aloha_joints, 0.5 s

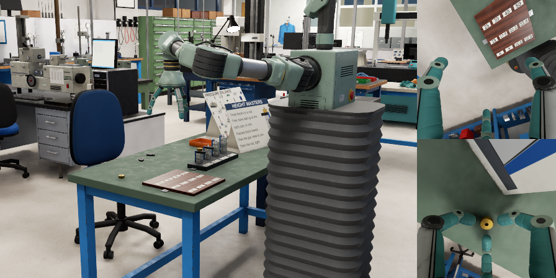R joints 75 68 -115 55 -88 65 -137, 408 -646 1, 0 0 -100, 19 -98 0, 41, tips 0 -29 133, 25 14 132, -24 14 133. L joints 113 71 -101 106 -122 122 -97, 425 418 304, 0 0 -100, 0 -100 0, 142, tips 0 82 147, 71 -41 147, -71 -41 147. Torso joints 431. Base. Camera -611 1779 582, 53 -82 -22, -84 -54 1
[1.972, 1.235, -1.762, 1.845, -2.126, 2.125, -1.691, 1.00, 0.000, 0.082, 0.147, 0.071, -0.041, 0.147, -0.071, -0.041, 0.147, 1.307, 1.193, -2.007, 0.963, -1.531, 1.130, -2.389, 0.29, 0.000, -0.029, 0.133, 0.025, 0.014, 0.132, -0.024, 0.014, 0.133, 0.431, 0.000, 0.000, 0.000]

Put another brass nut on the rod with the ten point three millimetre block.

[1.972, 1.235, -1.762, 1.846, -2.126, 2.125, -1.691, 1.00, 0.000, 0.082, 0.147, 0.071, -0.041, 0.147, -0.071, -0.041, 0.147, 1.266, 1.172, -1.994, 0.932, -1.501, 1.103, -2.399, 0.25, 0.000, -0.024, 0.133, 0.022, 0.012, 0.132, -0.021, 0.012, 0.133, 0.431, 0.000, 0.000, 0.000]
